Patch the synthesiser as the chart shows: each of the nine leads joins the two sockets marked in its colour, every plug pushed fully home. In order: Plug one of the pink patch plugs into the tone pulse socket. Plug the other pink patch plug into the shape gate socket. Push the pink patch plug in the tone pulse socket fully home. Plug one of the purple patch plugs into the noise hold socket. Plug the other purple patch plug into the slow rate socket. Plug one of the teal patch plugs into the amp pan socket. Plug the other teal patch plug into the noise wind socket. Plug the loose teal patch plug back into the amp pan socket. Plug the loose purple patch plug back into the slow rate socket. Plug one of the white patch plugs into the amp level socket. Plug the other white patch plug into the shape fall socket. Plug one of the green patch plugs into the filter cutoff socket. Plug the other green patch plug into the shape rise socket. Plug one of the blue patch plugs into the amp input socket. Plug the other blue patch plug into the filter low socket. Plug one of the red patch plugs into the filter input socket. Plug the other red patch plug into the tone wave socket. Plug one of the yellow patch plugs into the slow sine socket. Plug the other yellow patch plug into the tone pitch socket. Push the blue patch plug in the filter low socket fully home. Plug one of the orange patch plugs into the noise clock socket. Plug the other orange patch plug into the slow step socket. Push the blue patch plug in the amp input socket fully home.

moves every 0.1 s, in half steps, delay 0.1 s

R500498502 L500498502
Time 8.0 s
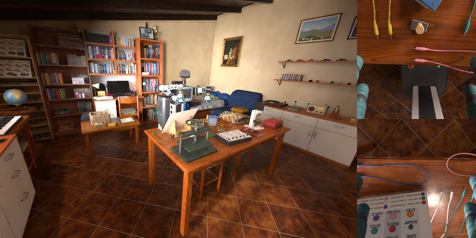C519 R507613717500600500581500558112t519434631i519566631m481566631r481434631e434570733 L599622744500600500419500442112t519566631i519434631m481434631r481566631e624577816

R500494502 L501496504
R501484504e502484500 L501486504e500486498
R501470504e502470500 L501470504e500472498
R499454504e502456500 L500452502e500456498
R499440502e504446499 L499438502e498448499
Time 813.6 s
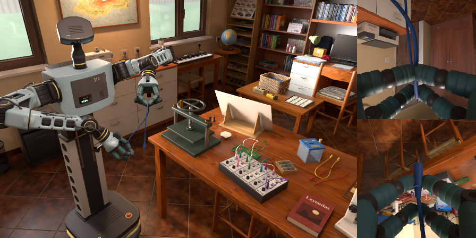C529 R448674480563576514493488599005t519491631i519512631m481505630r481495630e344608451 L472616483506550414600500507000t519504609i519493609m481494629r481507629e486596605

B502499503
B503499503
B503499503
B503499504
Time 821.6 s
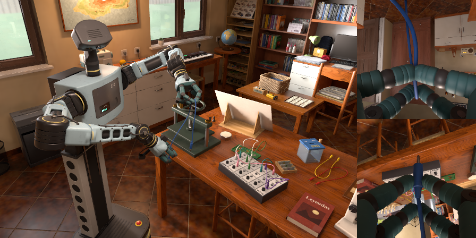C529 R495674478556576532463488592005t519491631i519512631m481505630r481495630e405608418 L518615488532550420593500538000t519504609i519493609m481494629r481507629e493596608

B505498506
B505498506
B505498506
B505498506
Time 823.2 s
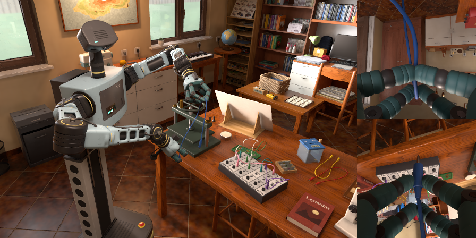C529 R507674479553576536456488589005t519491631i519512631m481505630r481495630e421608413 L528615491538550422590500544000t519504609i519493610m481494629r481507629e495596609

B504499505
B504499504
B503498504
B503498504
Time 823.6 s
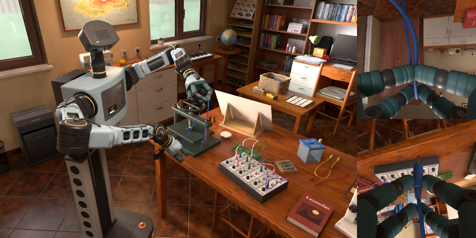C529 R509674480553576537455488588005t519491631i519512631m481505630r481495630e424608412 L530615492539550423589500545000t519504609i519493610m481494629r481507629e495596609

B503499504
B503499503
B502499503
B502499503
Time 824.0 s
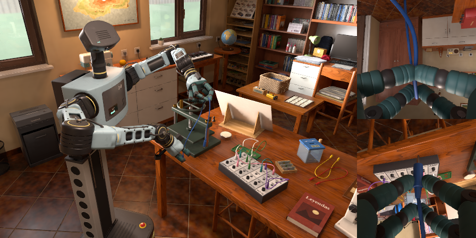C529 R510674480552576538454488588005t519491631i519512631m481505630r481495630e426608412 L532615492540550423589500546000t519504609i519493610m481494629r481507629e496596609

hold
B502500501
hold
B501500501
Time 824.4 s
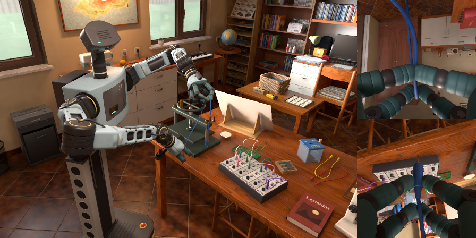C529 R511674480552576538453488588005t519491631i519512631m481505630r481495630e428608411 L533615492540550423588500547000t519504609i519493610m481494629r481507629e496596609

hold
B500499501
B501499502
B503499504
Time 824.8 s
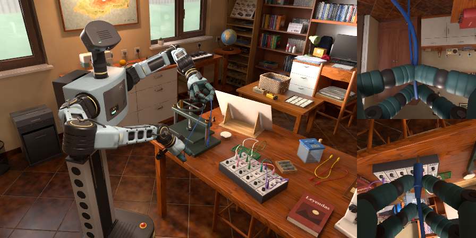C529 R512674480552576538453488588005t519491631i519512631m481505630r481495630e428608411 L533615493541550423588500547000t519504609i519493610m481494629r481507629e496596609

B505498505
B506498507
B506497508
B507497509
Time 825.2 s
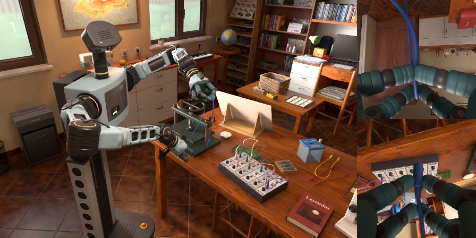C529 R514674481551576539452488587005t519491631i519512631m481505630r481495630e432608410 L536616493542550424587500549000t519504609i519493610m481494629r481507629e496596610

B508497510
B509497511
B510496512
B510496512
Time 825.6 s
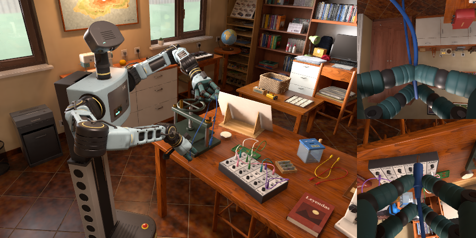C529 R519674482550576540449488585005t519491631i519512631m481505630r481495630e438608409 L539615495544550425586500551000t519504609i519493610m481494629r481507629e497596610

B510496512
B510496512
B510496512
B509496512
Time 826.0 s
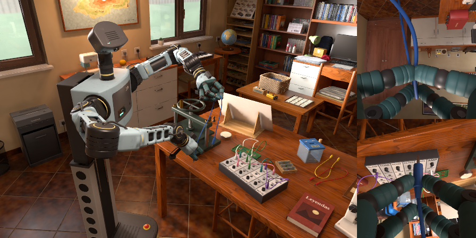C529 R524674483549576542446488583005t519491631i519512631m481505630r481495630e446608408 L544615497547550427584500554000t519504609i519493610m481494629r481507629e498596611

B508497511
B508497510
B507497509
B506497508
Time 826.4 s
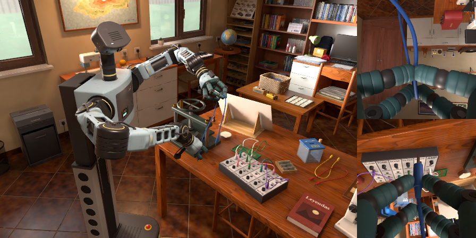C529 R529674485547576544443488582005t519491631i519512631m481505630r481495630e453608407 L549615499549550429582500557000t519504609i519493610m481494629r481507629e498596611

B505498506
B504499505
B503499503
hold
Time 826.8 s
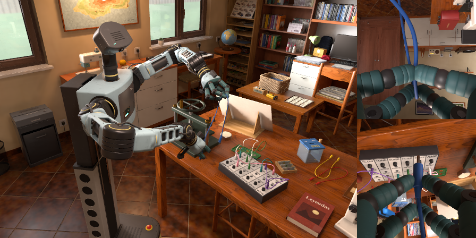C529 R531674485547576545442488581005t519491631i519512631m481505630r481495630e458608406 L551615501550550430581500558000t519504609i519493610m481494629r481507629e498596612

hold
B500500501
hold
B501500501
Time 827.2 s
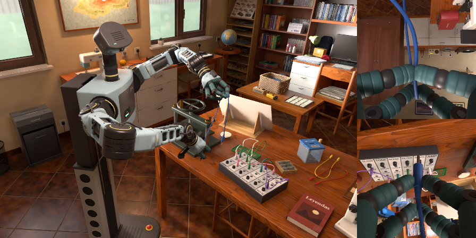C529 R532674486547576545442488580005t519491631i519512631m481505630r481495630e458608406 L551615501551550430581500559000t519504609i519493610m481494629r481507629e499596612

B502499502
B502499503
B502499503
B502499503
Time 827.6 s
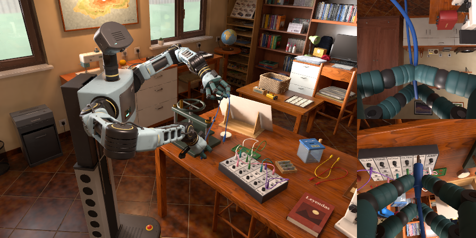C529 R533674486546576545441488580005t519491631i519512631m481505630r481495630e460608406 L552616501551550430581500559000t519504609i519493610m481494629r481507629e499596612

Rt500517491i500478489 B503499503
B503499503
B504499504
B504499505
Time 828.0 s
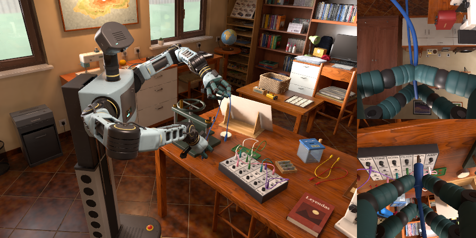C529 R534674486546576545441488580005t519492631i519513631m481505630r481495630e462608406 L553615502552550430580500560000t519504609i519493610m481494629r481507629e499596612

B504498505
B504498505
B504498505
B504498505
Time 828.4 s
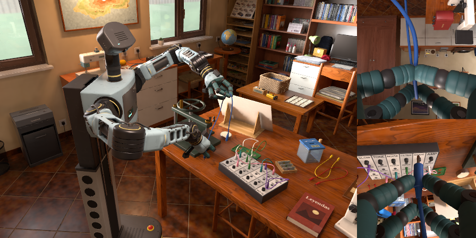C529 R536674487545576546439488579005t519492631i519513631m481505630r481495630e465608405 L555615503553550431579500561000t519504609i519493610m481494629r481507629e499596612

B504498506
B505498506
B505498506
B505498506
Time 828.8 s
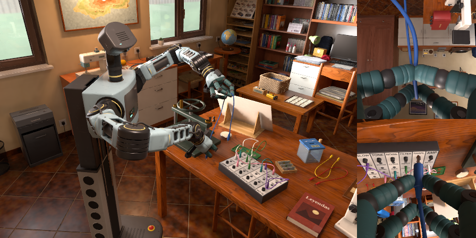C529 R538674488544576547438488578005t519492631i519513631m481505630r481495630e469608405 L557615504554550432578500562000t519504609i519493610m481494629r481507629e499596613

B505498506
B505498506
B505498507
B505498507
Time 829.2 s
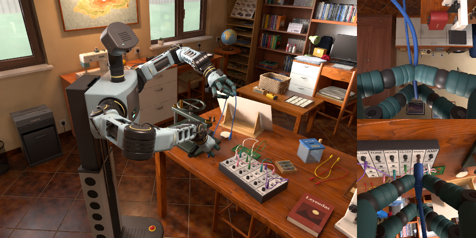C529 R541674489544576548437488576005t519492631i519513631m481505630r481495630e473608405 L560615506555550433577500564000t519504609i519493610m481494629r481507629e500596613

B506498506
B506498506
B505498506
B505498507
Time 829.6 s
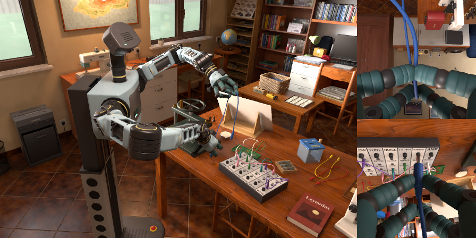C529 R544674490543576548435488575005t519492631i519513631m481505630r481495630e477608405 L562615507556550434576500565000t519504609i519493610m481494629r481507629e500596613

B505498506
B505498506
B504498506
B504498506
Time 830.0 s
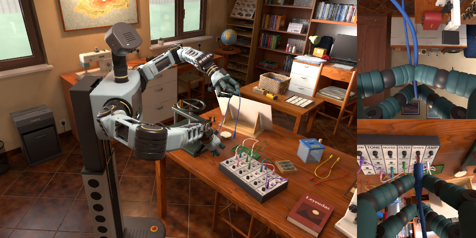C529 R546674492542576549434488574005t519492631i519513631m481505630r481495630e481608405 L564615509558550435575500567000t519504609i519493610m481494629r481507629e501596614

B504499505
B504499505
Rt500516492i500476488 B504499504
B504498504
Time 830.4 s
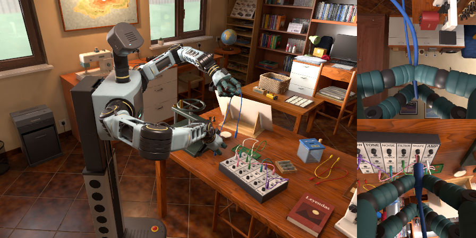C529 R549674493541576550433488573005t519492631i519513631m481505630r481495630e485608405 L566615510559550436574500568000t519504609i519493610m481494629r481507629e501596614

B503498504
B503499504
B503499503
B502499503
